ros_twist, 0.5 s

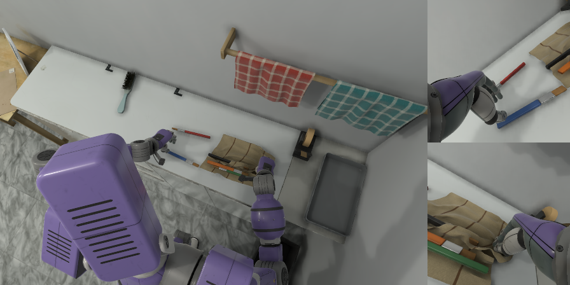R 474 -160 811, 0 14 -99, 100 -1 0, 0, tips 15 46 124, 21 52 126, 4 45 123, -13 46 121. L 421 237 854, 2 0 -100, -100 5 -2, 28, tips 15 -25 124, 21 -68 125, 4 -68 126, -13 -69 122. Base. Camera 144 -190 1965, 30 21 -93, 39 -92 -8

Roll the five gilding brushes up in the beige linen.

right_twist: {linear: {x: 0.000, y: 0.000, z: 0.000}, angular: {x: 0.00, y: 0.00, z: 0.00}}
right_gripper: {position: 0.000}
right_thumb: {thumb_x: 0.000, thumb_y: 0.000, thumb_z: 0.000}
right_index: {index_x: 0.000, index_y: 0.000, index_z: 0.000}
right_middle: {middle_x: 0.000, middle_y: 0.000, middle_z: 0.000}
right_ring: {ring_x: 0.000, ring_y: 0.000, ring_z: 0.000}
left_twist: {linear: {x: 0.037, y: -0.168, z: 0.017}, angular: {x: 0.00, y: -0.05, z: 0.07}}
left_gripper: {position: 0.029}
left_thumb: {thumb_x: 0.000, thumb_y: 0.000, thumb_z: 0.000}
left_index: {index_x: 0.000, index_y: 0.000, index_z: 0.000}
left_middle: {middle_x: 0.000, middle_y: 0.000, middle_z: 0.000}
left_ring: {ring_x: 0.000, ring_y: 0.000, ring_z: 0.000}
cmd_vel: {linear: {x: 0.000, y: 0.000}, angular: {z: 0.000}}
